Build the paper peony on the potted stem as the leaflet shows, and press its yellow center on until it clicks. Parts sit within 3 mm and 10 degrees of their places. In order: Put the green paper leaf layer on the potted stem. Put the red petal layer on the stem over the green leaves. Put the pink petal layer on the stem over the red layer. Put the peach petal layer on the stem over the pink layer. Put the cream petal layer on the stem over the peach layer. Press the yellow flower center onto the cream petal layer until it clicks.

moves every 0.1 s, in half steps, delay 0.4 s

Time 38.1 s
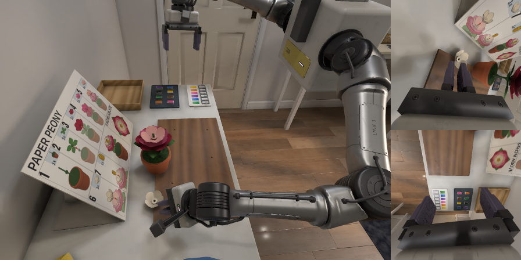C543 R491575431498598480405492469094e517541517 L485640324435570530472441576010e596600312

L476516500
L465524505502502505500
L465526506503502508500
L470524509
L479522508501500503500
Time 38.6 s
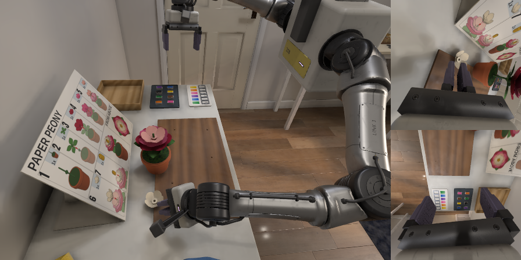C543 R491575431498598480405492469094e517541517 L484640323435570529471441576010e596601313

L486516507499500502500
L491510505
hold
hold
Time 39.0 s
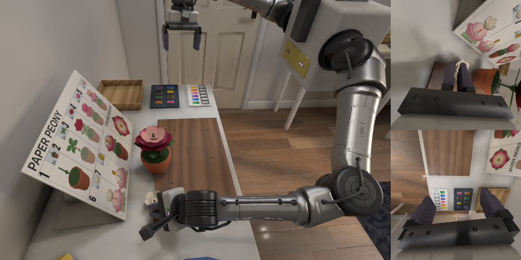C543 R491575431498598480405492469094e517541517 L477646325432566531475439575010e589607317

L500500500500500500490
hold
hold
hold
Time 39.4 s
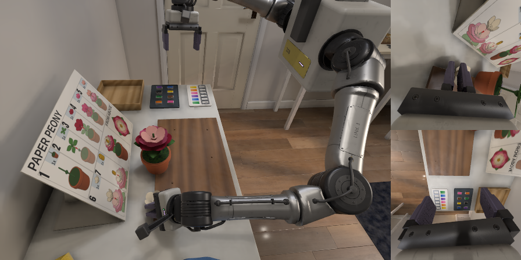C543 R491575431498598480405492469094e517541517 L474649326431566531476439575010e587609319

hold
hold
hold
hold
L500484500
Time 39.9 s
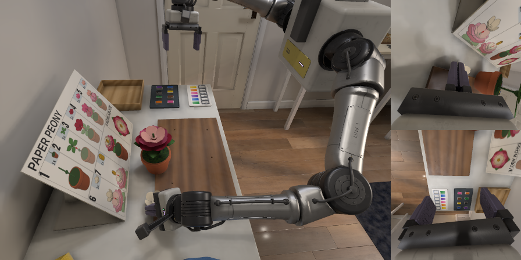C543 R491575431498598480405492469094e517541517 L474649326431566531476439575001e587609319

L502464501
L503434503500498500500
L506414507
L508404512499498497500
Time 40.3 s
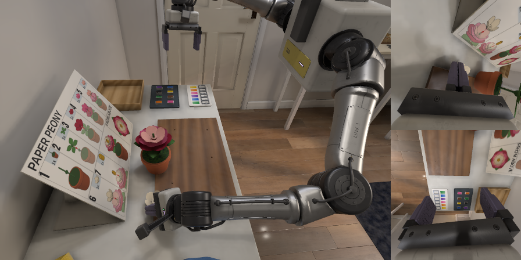C543 R491575431498598480405492469094e517541517 L474648326431566531475439575000e587609319

L508402521
L507404529499496497500
L506406537500496496500
L499414552500496496500
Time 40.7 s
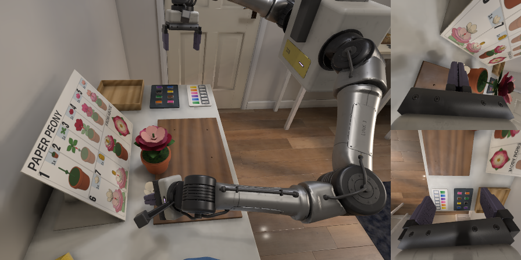C543 R491575431498598480405492469094e517541517 L475633327431566530474439575000e589603316

L494428565499496497500
L489452580499498497500
L486472588499498497500
L486494583
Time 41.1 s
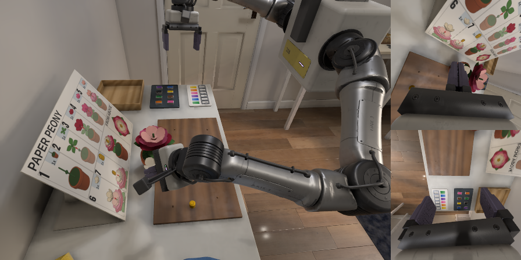C543 R491575431498598480405492469094e517541517 L477612334432568528471440574000e589595312

L488512569501498498500
L494520545
L496518524
L499510508
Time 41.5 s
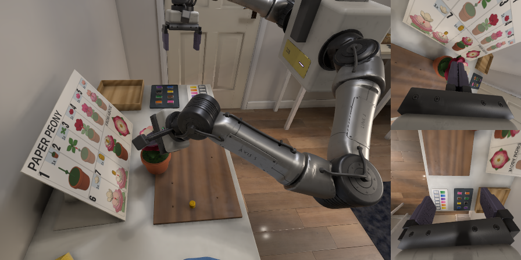C543 R491575431498598480405492469094e517541517 L474603349433570526468441574000e581594315

hold
hold
L498504499500502500500
L498508499500504500500
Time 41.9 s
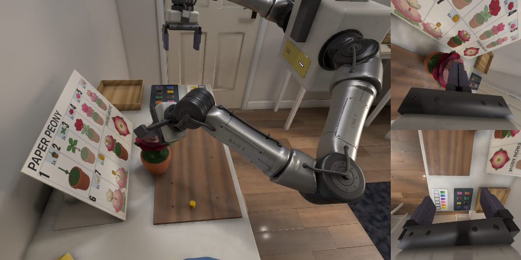C543 R491575431498598480405492469094e517541517 L472606360433570525467441574000e576597319

L498514499
L500516500
L500514500
L500512500
L501514503
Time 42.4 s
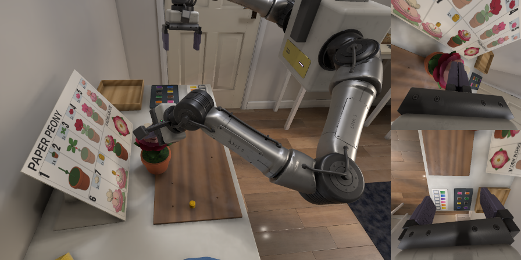C543 R491575431498598480405492469094e517541517 L472608360434570526468441574000e576598319

L501514503
L501512503499502497500
hold
hold
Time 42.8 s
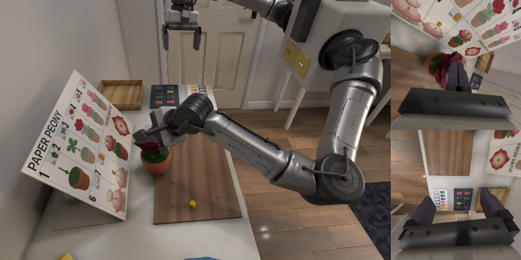C543 R491575431498598480405492469094e517541517 L472609359433569527468441574001e577599319

L501504503
L500496504498500499500
L500492504499500502500
L498490506
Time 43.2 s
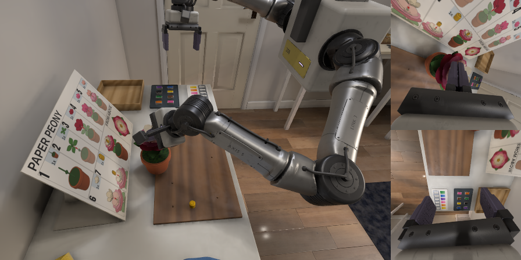C543 R491575431498598480405492469094e517541517 L472610359433569528469440574001e577599319

L499492502499500502500
hold
L500500500
hold
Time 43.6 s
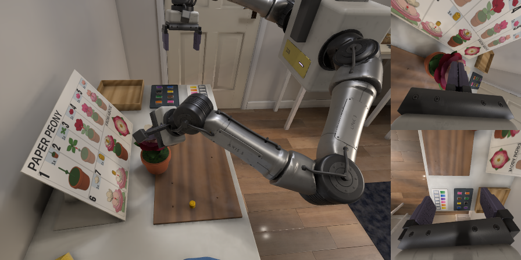C543 R491575431498598480405492469094e517541517 L472609360433569528469440574000e576599319

hold
L499502502
L499504502
L499508502
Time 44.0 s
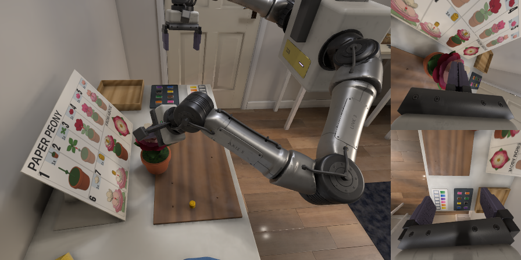C543 R491575431498598480405492469094e517541517 L472608360433569528470440574000e576598319

L498512499
L500512500
L500508500
L500506500
L500506500
